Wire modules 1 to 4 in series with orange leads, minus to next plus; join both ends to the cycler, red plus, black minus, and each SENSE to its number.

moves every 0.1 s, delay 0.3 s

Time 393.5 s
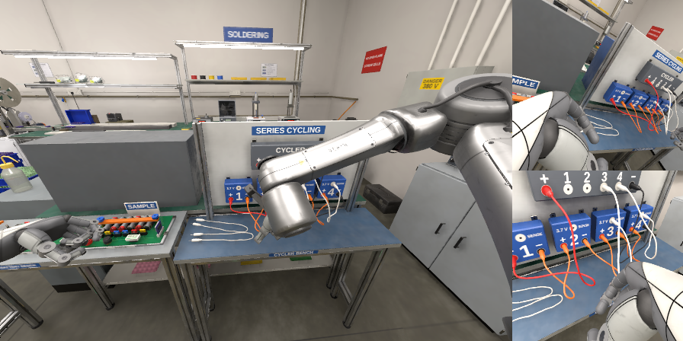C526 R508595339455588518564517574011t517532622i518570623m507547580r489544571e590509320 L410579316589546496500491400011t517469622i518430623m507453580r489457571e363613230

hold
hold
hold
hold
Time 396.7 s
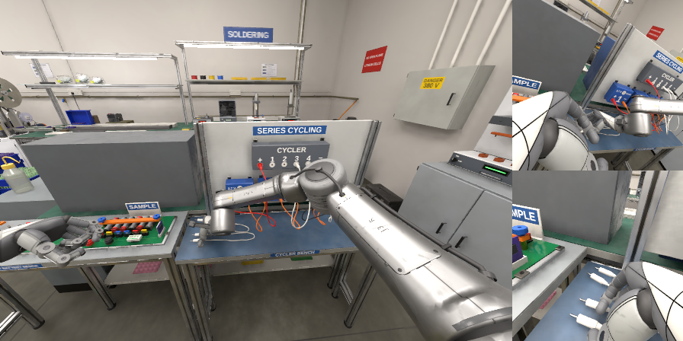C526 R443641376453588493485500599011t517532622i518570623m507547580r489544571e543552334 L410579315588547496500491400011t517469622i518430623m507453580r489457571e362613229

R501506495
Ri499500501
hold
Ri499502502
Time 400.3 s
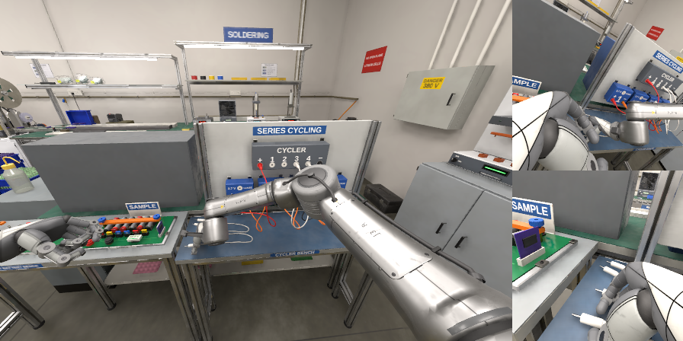C526 R439644371453588494485499599011t517531621i518571623m507547578r489543570e539555334 L410579316588547496500491400011t517469622i518430623m507453580r489457571e362613230

R501508499t500503501i500497501
Ri500496501
hold
Rt500502501i500497501
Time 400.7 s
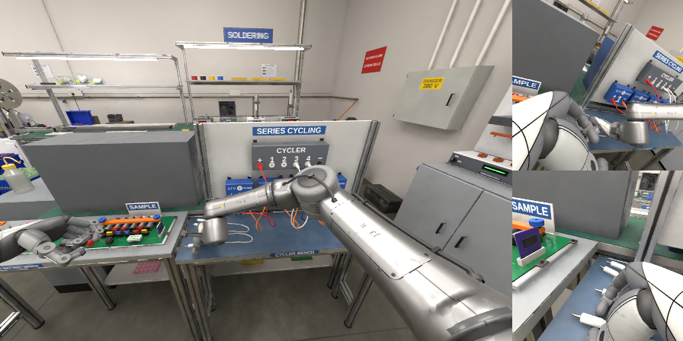C526 R439644371453588494485499599009t517532621i518568623m507547580r489543571e539555334 L410579316588547496500492400011t517469622i518430623m507453580r489457571e362613230

R501506499i500497501
R501501500i500497501
R502493500500500499500t500502501i500497501
R504480499500502499500t500503501i500496501
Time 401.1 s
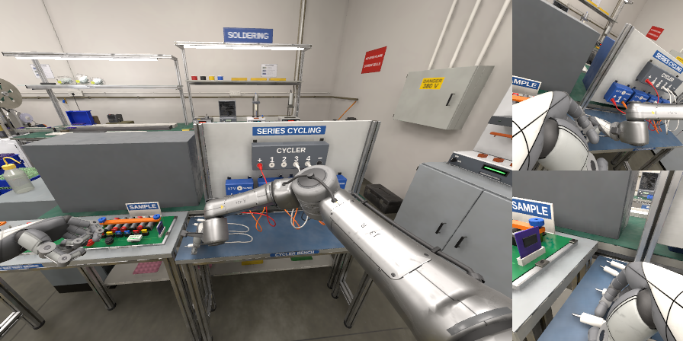C526 R439644371453588494485499599006t517533621i519564623m507547580r489543571e539555334 L410579316588547496500492400011t517469622i518430623m507453580r489457571e362613230

R508466498501506500500t501504501i501495500
R514457497501511500500t501504500i501495499e506467499
R517453497500515499500t501505500
R520453497500516499500t501505500i500498500
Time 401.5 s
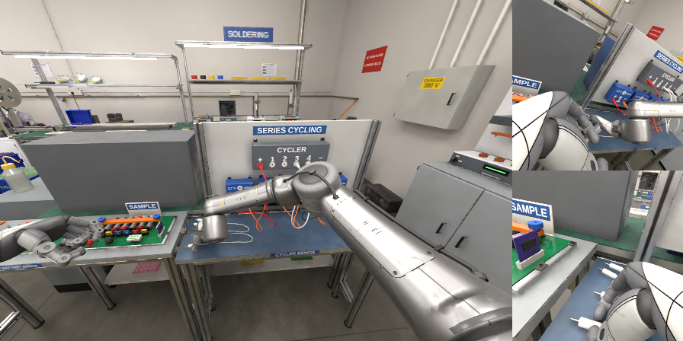C526 R440640371454589494487500599002t517536622i519561624m507546580r489543571e540551333 L410579315588547496500491400011t517469622i518430623m507453580r489457571e362613229

R523453497500516499500t501505500
R525453498500516499500t501505500
R526454498500517498500t501512495i502488493m500500499r500501499
R527455498500517498500t502516492i504483489m500500496r500500497
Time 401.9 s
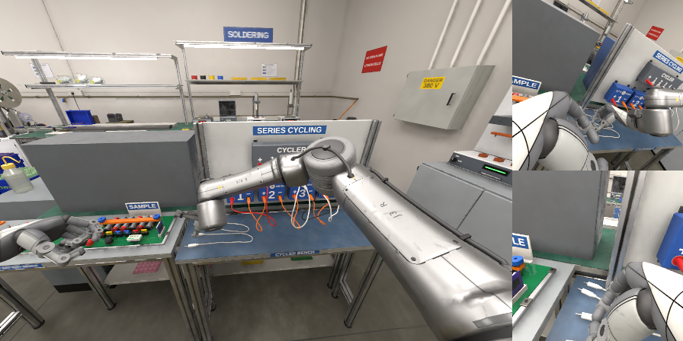C526 R448618370454589506510498600000t518542623i520556624m507547580r489543571e545532332 L410579315588547496500491400011t517469622i518430623m507453580r489457571e362613230

R528456499501517498500t501510496i502489494r500500497
R529456500501517499500t501503499i500497498m500500496r500500497
R531458501500516499500t500501500i499498499m500500497r500500497
R533459502500516498500t500501499i498499499m500500497r500500497
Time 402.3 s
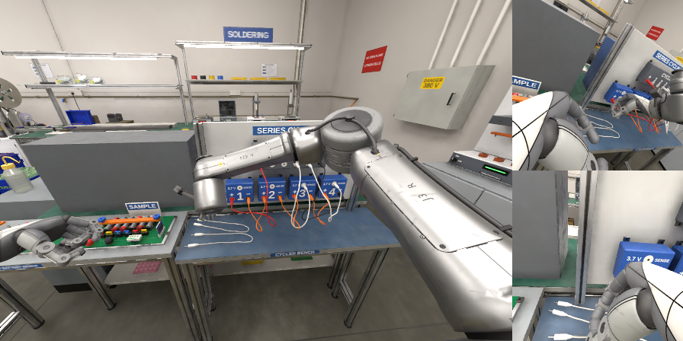C526 R459599371459589518534497594000t519545622i520555623m507547577r489543569e550518328 L410579315588547496500491400011t517469622i518430623m507453580r489457571e362613230

R534459502500517498500m500501498r500501498
R535461503500517499500e511477488
R536463504500517499500
R539466506500517499500t500502499m500500501
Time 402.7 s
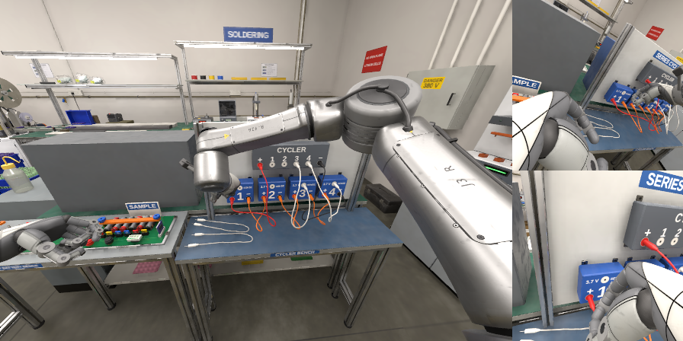C526 R472581372466590528556496583000t518543622i520556624m507547573r489543565e556506323 L410579315588547496500491400011t517469622i518430623m507453580r489457571e362613230

R541469508500517499500
R543472510500517498500
R545476512500517498500r500500501
R546484515501517499500
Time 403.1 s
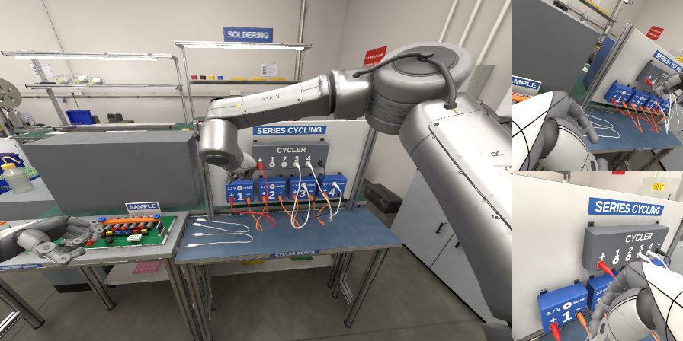C526 R486567374473590535573495568000t518543622i520556624m507548573r489544565e562500320 L410579316588547496500491400011t517469622i518430623m507453580r489457571e362613230

R547491518501517499500
R546501520500517499500
R543510522500516499500
R538520523501516498500
